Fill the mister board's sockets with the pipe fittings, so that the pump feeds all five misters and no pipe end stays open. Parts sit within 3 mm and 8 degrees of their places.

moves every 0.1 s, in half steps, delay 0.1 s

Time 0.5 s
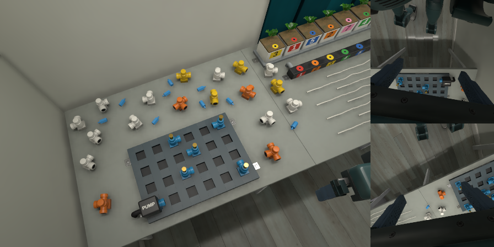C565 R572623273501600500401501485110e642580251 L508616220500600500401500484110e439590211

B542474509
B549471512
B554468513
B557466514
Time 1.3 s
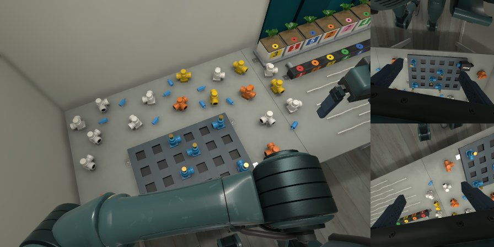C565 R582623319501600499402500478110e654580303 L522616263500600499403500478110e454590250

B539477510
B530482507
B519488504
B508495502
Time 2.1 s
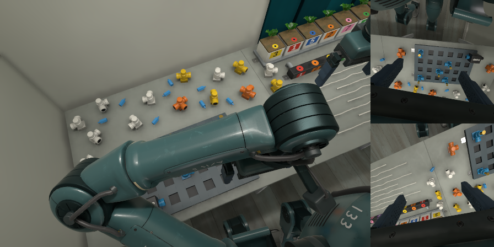C565 R585623334501600500403500476110e657580320 L526616276500600499403500475110e458590262

hold
hold
R500508500500502500470 L500500500500474500470e498480477
R500518500 L500504500500448500500
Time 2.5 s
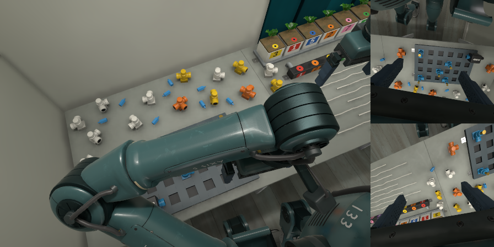C565 R585623335501600500403500477107e657580320 L526617276500600499405499469109e458588260

R500528500498506499500 L500526500500450500500
R500534500496510499500 L500554500500466500500e488512489
R500542500496514499500 L493574502500470500500e481524485
R500544500496516499500 L481576501500466500500e476532475
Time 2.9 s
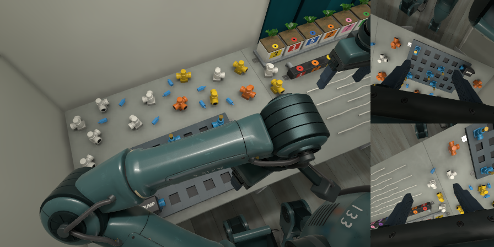C565 R585630334501600497401500483080e657583321 L525626276500600499418499442080e456589257

R500544500496518499500 L455566499500462500500
R499544502496518501500 L428550498500460500500
R500542508496516501500 L414542496502460501500
R500540516496516501500 L414540496502462501500
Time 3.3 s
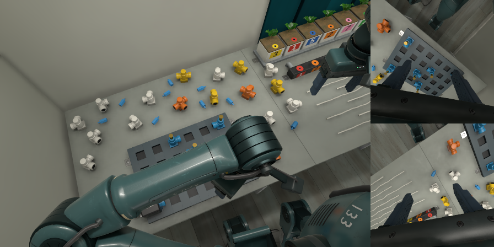C565 R585640335501600494400500495080e658587323 L513638276500600499438500422080e448600243

R499540520494516500500 L414540496500462500500
R499540520494516500500 L412540496500462500500
R499540520496516499500e496512507 L414540496499462502500
R499540520498518501500 L415540494499462502500
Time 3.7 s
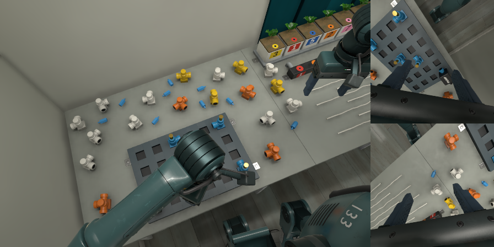C565 R584648339500600490400500507080e657591325 L495646275501600500461500408080e445612223

R501540521496518501500 L414538496499460502500
R501540521496516501500 L414540496500460500500
R499540520496516501500 L414540496500460500500
R497540520496516501500 L415540494501462502500
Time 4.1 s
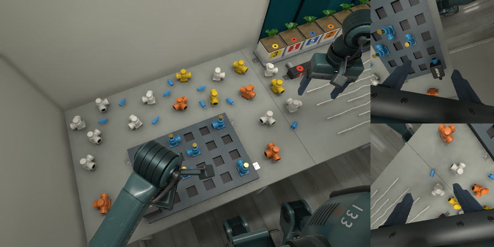C565 R584656343498599488402500519080e656595327 L477655274501600499489499401080e447617208

R499540520496516501500 L415538494501462502500
R499540520496518501500 L414540496500462500500
R499538520496518501500 L416540497500462500500
R499540520497516503500 L416540497499462502500e509508480
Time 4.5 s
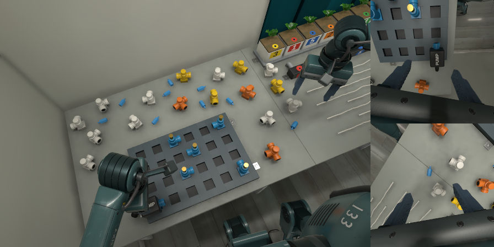C565 R584665347496599484405501532080e655599328 L460663273501600500516500401080e450619200

R499540520497516503500 L414540496501460502500e507508483
R499540520496516501500 L416538497501462502500e504506493
R499540520496516501500 L417540495500462500500
R499540518497516503500e495516505 L416540497500462500500
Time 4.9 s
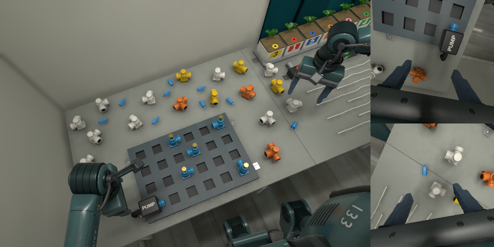C565 R584673352492598482409501542080e654604330 L442671272501600500543500410080e450620198

R500534516498512501500 L416540497499460502500
R498528514498506501500 L418540497501462502500
R499524510500504500500 L433540497502474501500
R499518504 L455534499500486500500
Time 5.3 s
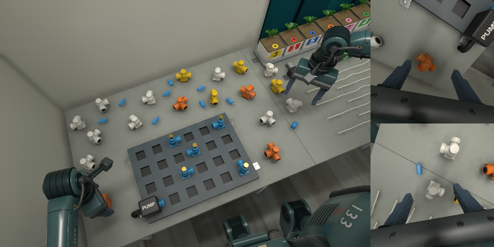C565 R584680354490598481412500548080e653607331 L426680271500600500565500424080e449619201

L478520498
R500502500 L492506500
hold
hold
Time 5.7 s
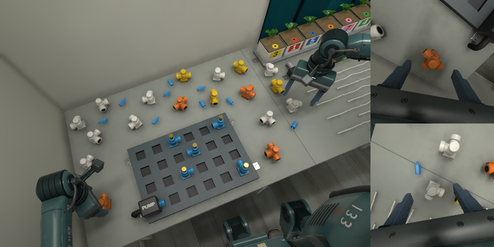C565 R584681355490598482412500548080e653608331 L422682271500600500566500425080e449619202

hold
hold
R501522504500500500460 L502520501500500500460
R502544507500500500460 L504540501500500500460
R503548505500500500460 L503544503500500500460
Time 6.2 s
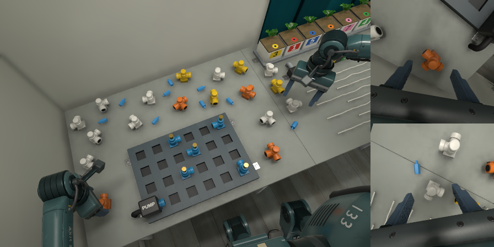C565 R584685355490598482412500548067e652610331 L423686271500600500566500425067e449619202

R499534502500498500460 L501530502502500501460
R500516500500500500460 L500514500502500501460
R500506500500500500468
hold
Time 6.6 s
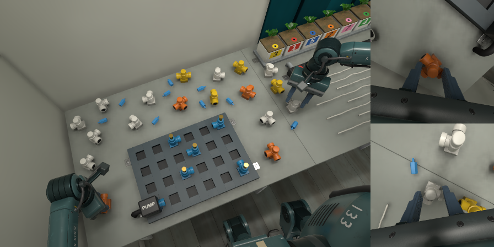C565 R584690355490598482412500548027e652612331 L423690271500600500566500425026e449619203

hold
hold
hold
R499472498500502500500 L500478500
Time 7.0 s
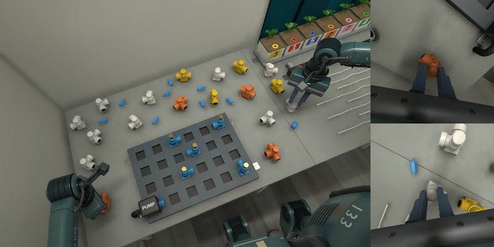C565 R584690355490598482412500548020e652612332 L423690271500600500566500425020e449619203

R495444495500508500497 L504456499500504500497
R483428487500520500500 L512442501500514500500
R471434478500530500500e497460495 L520442501500524500500
R456446470500536500500e488460497 L529446501498532499500
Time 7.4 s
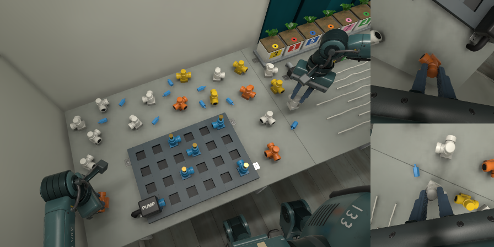C565 R580676352488598484421500561020e653606330 L426678272500600501557501418020e449619201

R448460463499538502500e482468499 L535454501498532499500e504506491
R442474460499538502500e473474501 L543464503500532500500
R441484458498538499500 L547472504500532500500
R439490455498538499500 L551478503500532500500
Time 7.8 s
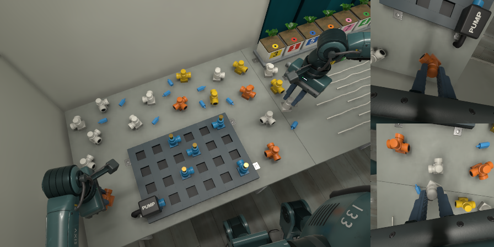C565 R569671345484598487438500578020e648600330 L434672272500600500539500408020e450620199

R437494455499538502500 L553482504500532500500
R439500455499538502500 L555486502498532499500
R439504457500538500500 L555490504499532498500
R439506457500538500500 L555492504501532498500
